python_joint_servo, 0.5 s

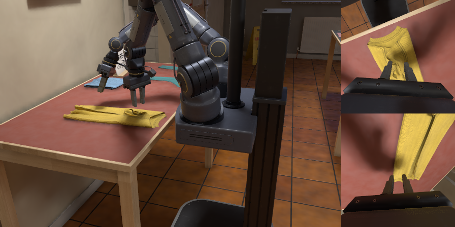R joints 5 52 19 83 -29 34 9, 606 -69 891, 27 35 -90, -31 91 26, 22. L joints -45 41 -20 116 -6 33 10, 365 31 888, 1 -3 -100, 41 91 -2, 33. Torso joints 522. Base. Camera -196 1183 1364, 31 -87 -38, -94 -33 -2
right.servo_j([0.088, 0.911, 0.336, 1.447, -0.504, 0.587, 0.150])
right.gripper.move(0.022)
left.servo_j([-0.789, 0.708, -0.349, 2.030, -0.111, 0.581, 0.174])
left.gripper.move(0.033)
torso.move(0.522)
base.move(0.000, 0.000, 0.000)

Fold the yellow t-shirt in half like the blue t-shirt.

right.servo_j([0.172, 0.779, 0.389, 1.673, -0.576, 0.636, -0.097])
right.gripper.move(0.034)
left.servo_j([-0.591, 0.568, -0.273, 2.179, -0.238, 0.510, -0.190])
left.gripper.move(0.038)
